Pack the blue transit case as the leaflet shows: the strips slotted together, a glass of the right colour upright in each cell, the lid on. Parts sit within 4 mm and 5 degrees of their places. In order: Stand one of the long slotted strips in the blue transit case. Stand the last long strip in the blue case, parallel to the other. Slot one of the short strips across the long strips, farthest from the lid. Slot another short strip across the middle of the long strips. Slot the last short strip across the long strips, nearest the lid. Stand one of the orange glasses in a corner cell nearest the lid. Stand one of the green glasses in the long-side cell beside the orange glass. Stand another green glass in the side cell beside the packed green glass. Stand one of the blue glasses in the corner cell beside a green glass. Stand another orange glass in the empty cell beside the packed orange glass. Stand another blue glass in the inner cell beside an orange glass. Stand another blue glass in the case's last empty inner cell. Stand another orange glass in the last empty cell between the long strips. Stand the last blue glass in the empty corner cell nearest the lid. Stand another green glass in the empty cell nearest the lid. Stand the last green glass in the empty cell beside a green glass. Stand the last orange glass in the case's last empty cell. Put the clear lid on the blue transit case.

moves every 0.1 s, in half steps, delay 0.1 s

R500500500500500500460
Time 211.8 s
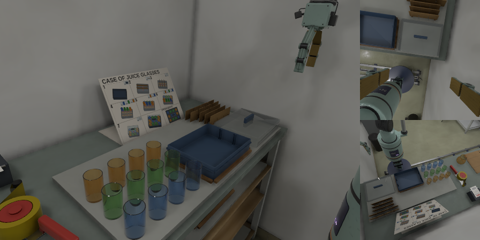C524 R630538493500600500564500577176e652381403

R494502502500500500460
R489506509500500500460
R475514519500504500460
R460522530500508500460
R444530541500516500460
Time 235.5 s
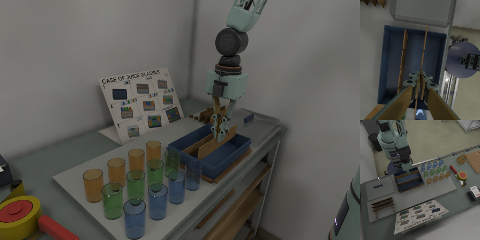C524 R543597449500600500577500436002e584405423

R498512501
R500510500
R500510500
R500510500
R500510500
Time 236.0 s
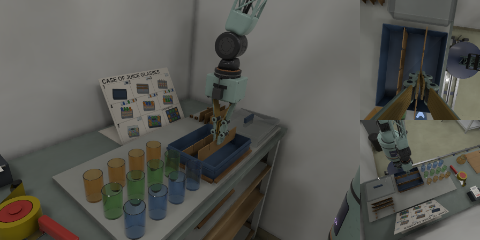C524 R543600449500600500577500436002e582406425

R500510500
R500512500
R500512500
R500510500
R500510500
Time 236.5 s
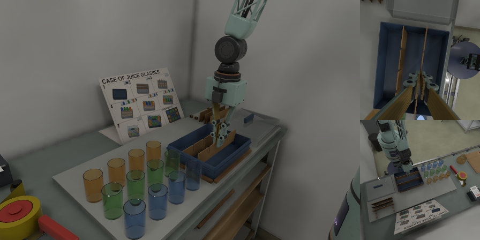C524 R543603449500600500577500436002e580408426

R500510500
R500510500
R500510500
R500510500
R500512500
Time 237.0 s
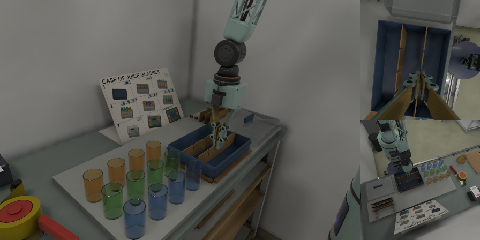C524 R543605449500600500577500436002e578410427

R500510500
R500510500
R500508500
R500500500
hold
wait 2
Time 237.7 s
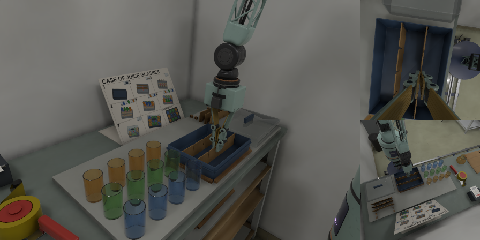C524 R543607449500600500577500436002e576411428

hold
hold
R500500500500500500514
hold
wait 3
R500494500
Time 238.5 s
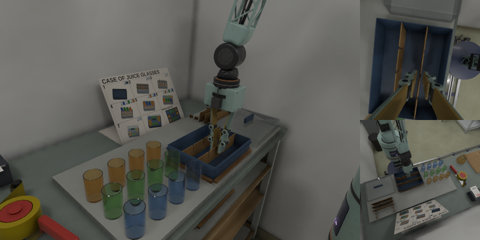C524 R543607449500600500577500436020e576411428

R500484500
R501462502
R500440506
R502434530
R503444564
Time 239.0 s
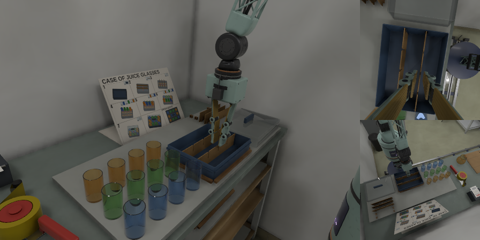C524 R543598450499600501577501436020e582406425

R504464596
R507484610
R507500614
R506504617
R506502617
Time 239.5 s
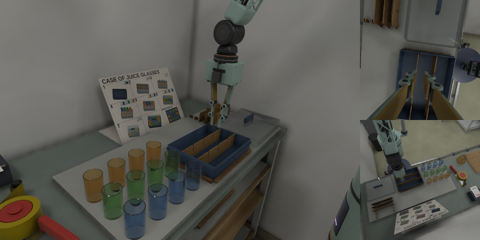C524 R545591476500600499577499437020e591405434

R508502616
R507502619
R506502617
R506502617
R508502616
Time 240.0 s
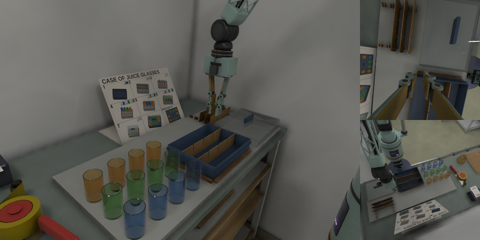C524 R546591506500600498577499437020e593412451

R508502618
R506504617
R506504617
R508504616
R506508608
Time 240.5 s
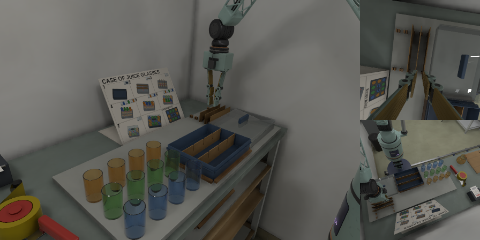C524 R548591535500600498577499436020e595422467

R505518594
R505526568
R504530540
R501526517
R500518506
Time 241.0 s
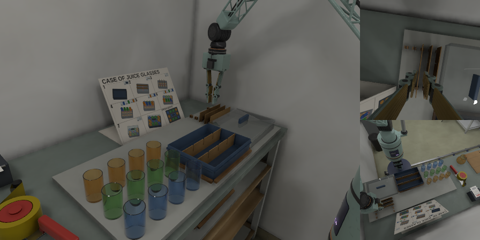C524 R549596553500600498577499436020e595432479

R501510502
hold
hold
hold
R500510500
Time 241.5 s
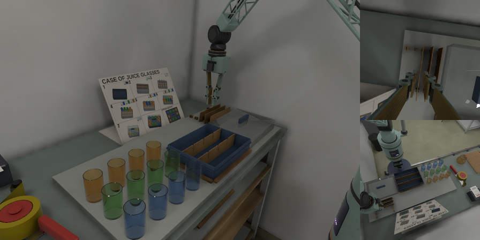C524 R549598554500600500577500436020e594433480

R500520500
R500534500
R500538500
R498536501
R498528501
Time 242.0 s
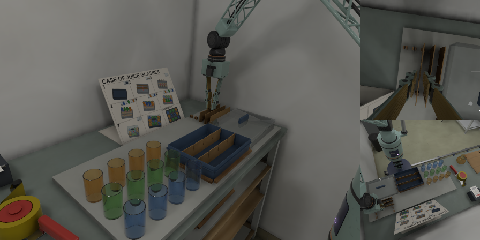C524 R549605554500600500577500436020e593436482

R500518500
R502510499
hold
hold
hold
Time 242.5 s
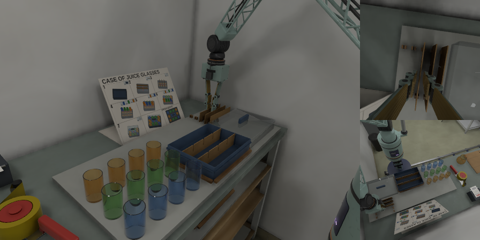C524 R549608554500600500577500436020e592439484

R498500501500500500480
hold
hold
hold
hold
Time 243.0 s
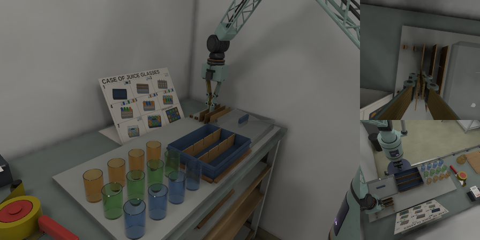C524 R549608554500600500577500436002e592439484

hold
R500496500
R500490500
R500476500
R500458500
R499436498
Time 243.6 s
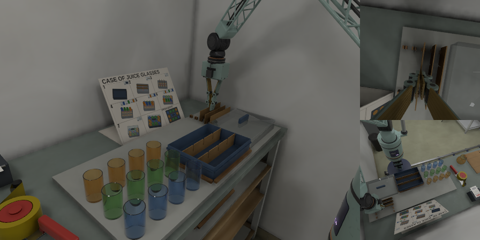C524 R549605554500600500577500436002e592437483

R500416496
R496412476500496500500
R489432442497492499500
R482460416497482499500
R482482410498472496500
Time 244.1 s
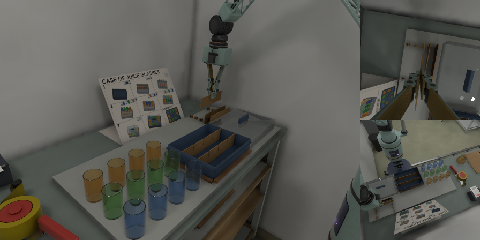C524 R547586546499600501580501440002e597425472

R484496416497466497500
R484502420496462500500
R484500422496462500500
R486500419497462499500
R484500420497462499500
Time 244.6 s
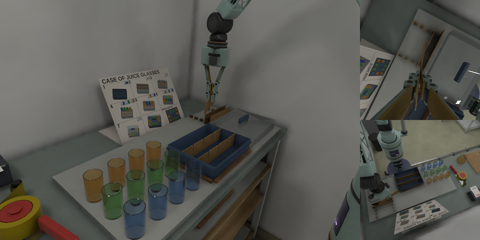C524 R543585525500600501595501468002e594417459

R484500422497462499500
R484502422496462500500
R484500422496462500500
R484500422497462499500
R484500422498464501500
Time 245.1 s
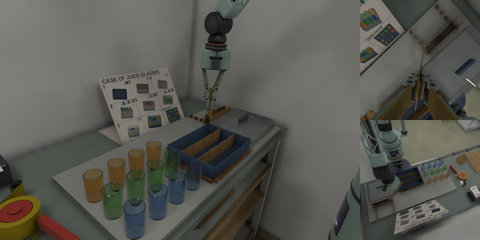C524 R539585504500600501600500503002e592411448

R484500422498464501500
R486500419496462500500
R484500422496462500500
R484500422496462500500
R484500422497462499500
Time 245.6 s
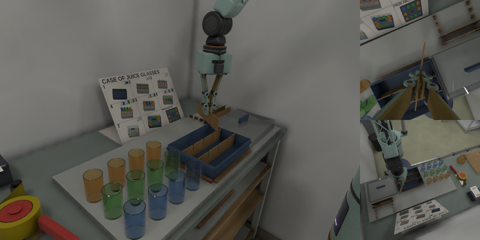C524 R535585483500600501593499536002e589407436

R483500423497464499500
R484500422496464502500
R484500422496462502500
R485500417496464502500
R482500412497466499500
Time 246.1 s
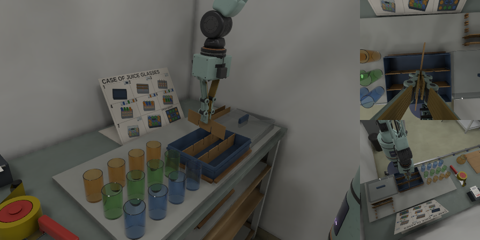C524 R530585462500600502575499566002e587404425

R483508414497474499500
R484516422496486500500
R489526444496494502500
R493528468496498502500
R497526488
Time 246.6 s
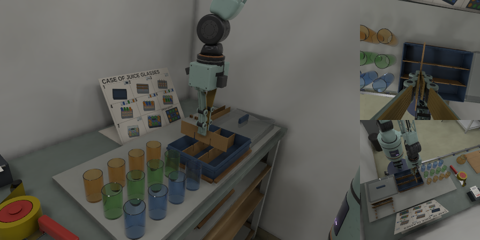C524 R527589443500600502563498577002e582403415

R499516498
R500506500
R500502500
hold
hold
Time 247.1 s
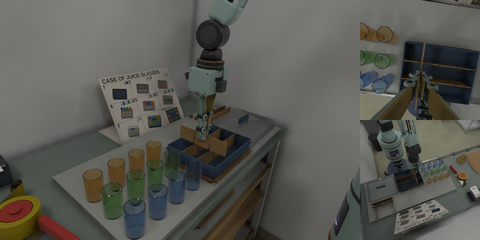C524 R527592442500600500564500577002e579405416

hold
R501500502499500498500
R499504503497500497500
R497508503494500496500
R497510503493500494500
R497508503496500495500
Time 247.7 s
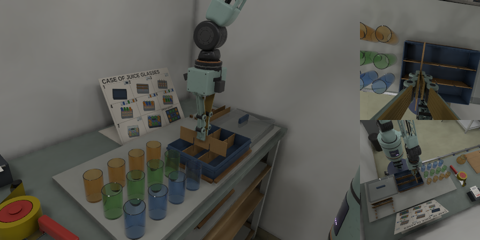C524 R526593443502600498564500577002e578406417

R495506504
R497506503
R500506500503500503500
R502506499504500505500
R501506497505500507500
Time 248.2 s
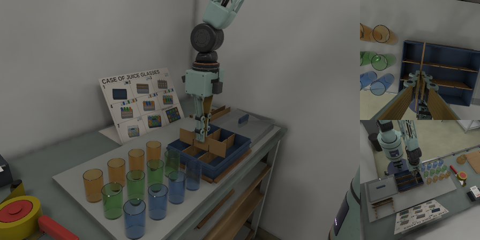C524 R526595443503600497564500577002e576408419

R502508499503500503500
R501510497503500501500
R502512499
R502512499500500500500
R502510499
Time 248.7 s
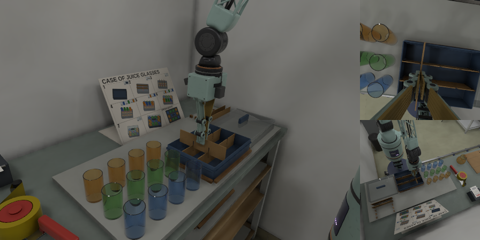C524 R526597443501600500564500577002e575408418

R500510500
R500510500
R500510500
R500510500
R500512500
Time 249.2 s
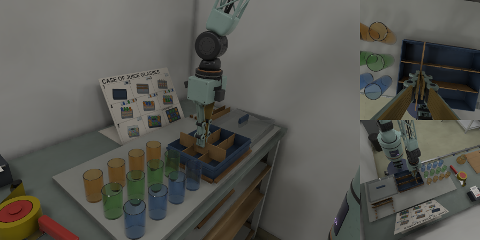C524 R526600443500600500564500577002e574409419

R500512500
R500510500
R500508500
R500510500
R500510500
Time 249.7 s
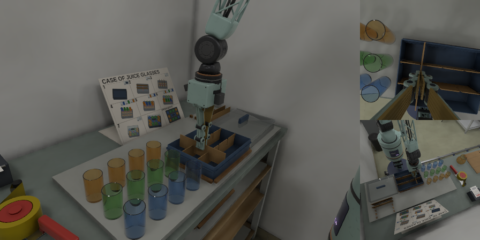C524 R526603443500600500564500577002e572411420

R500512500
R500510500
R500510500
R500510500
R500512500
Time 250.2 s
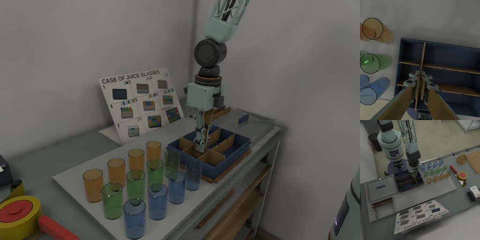C524 R526605443500600500564500577002e570413421

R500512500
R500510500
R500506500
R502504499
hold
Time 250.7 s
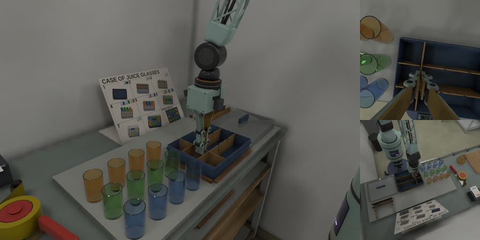C524 R526607443500600500564500577002e568414422

hold
R500500500500500500500
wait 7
R500500500500500500514
hold
hold
hold
hold
hold
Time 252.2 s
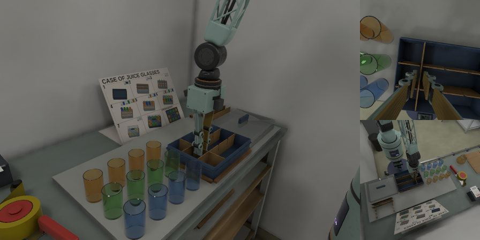C524 R526607443500600500564500577020e568414422

R500498500
R500492500
R502478499
R501454502
R503436512500504500500
R512434538500512500500
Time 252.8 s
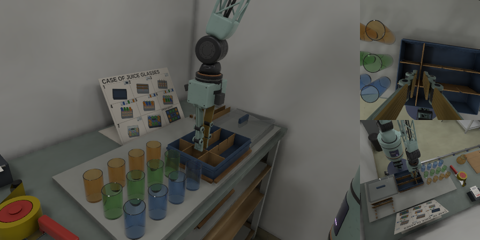C524 R527601443500600500564500577020e572411420

R517446567499522498500
R522470582499532498500
R520492585499536498500
R523502586500538500500
R523502586502540499500
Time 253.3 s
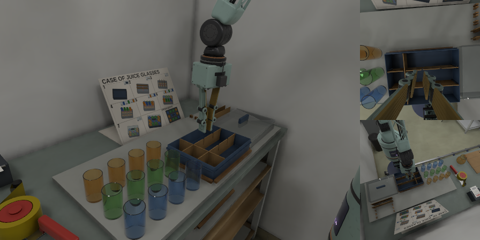C524 R531591461500600499580501559020e583406426

R522500584504540498500
R522500584504538498500
R523500586504538498500
R525502585502540499500
R522502584504540498500
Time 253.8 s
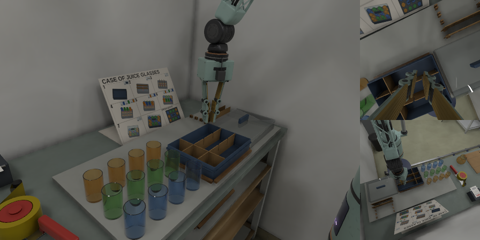C524 R537591483500600499596501528020e587409438

R522502584504538498500
R522500584504538498500
R522500584504538498500
R524500583504538498500
R522502584504538498500
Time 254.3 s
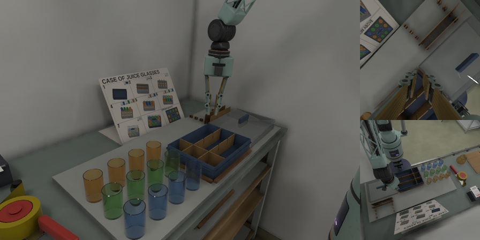C524 R543591505500600499600500492020e591413450

R522502584503538501500
R522502582503538501500
R524500583504538498500
R522500584504538498500
R522502584504538498500
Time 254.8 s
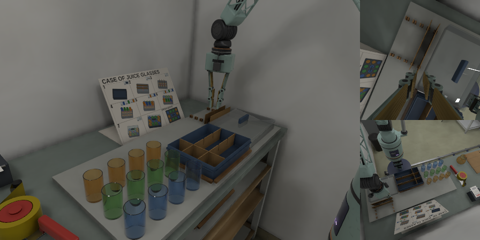C524 R549591527500600499591500458020e595419462

R522504584504536498500
R521510580504528500500
R519520570503518501500
R513526547503508501500
R506528526
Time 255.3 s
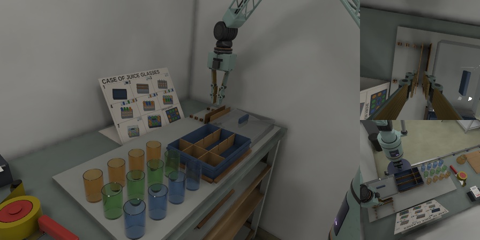C524 R555594547500600498577499437020e598426474

R501520508
R500510500504500498500
hold
hold
R500500500
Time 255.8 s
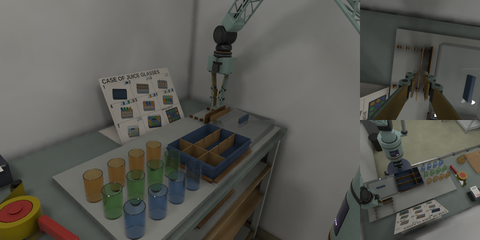C524 R555598549500600500577500436020e598429477

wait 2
R500510500
R500520500
R500534500
R500540500
R500538500
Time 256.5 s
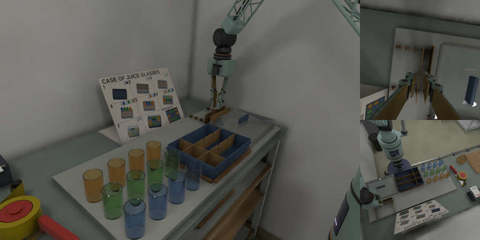C524 R555602548500600500577499436020e597431479

R500528500
R500516500
R500508500
R500504500
hold
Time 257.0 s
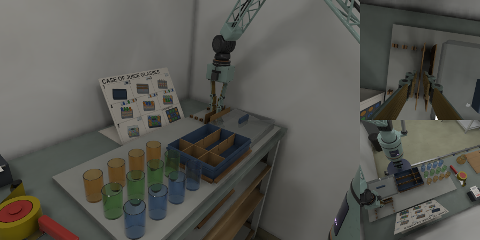C524 R555608549500600500577500436020e595435482

hold
hold
R500500500501500502480
hold
R500500500500500500500
R500500500
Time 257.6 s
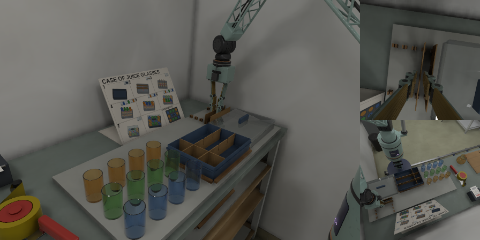C524 R555608549499600500577501436017e595435482

hold
hold
R500498500
R500494500
R500486500
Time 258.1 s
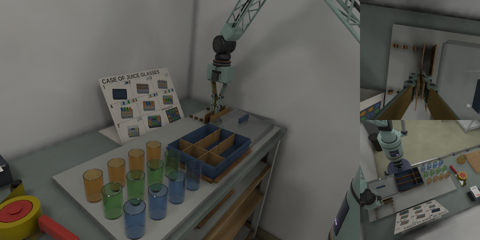C524 R555608549500600500577500436002e595435482

R499468498
R499448498
R499426498
R499414492
R493420464499494498500
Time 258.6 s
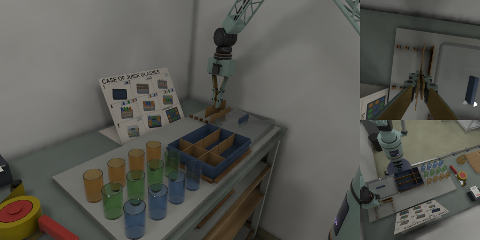C524 R555598548499600501577501436002e598429477

R489442437499486498500
R486472426499476498500
R485490428497468499500
R487500434496464500500
R489500437496462500500
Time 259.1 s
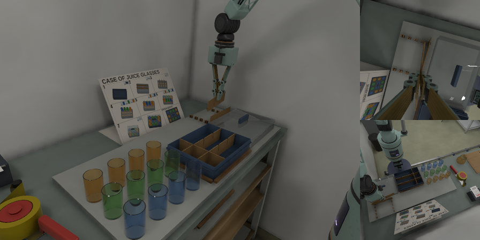C524 R552585534500600502586501450002e599417463

R489500437497462499500
R488502436497464499500
R488500436497464499500
R489498437498462501500
R488502436497462499500
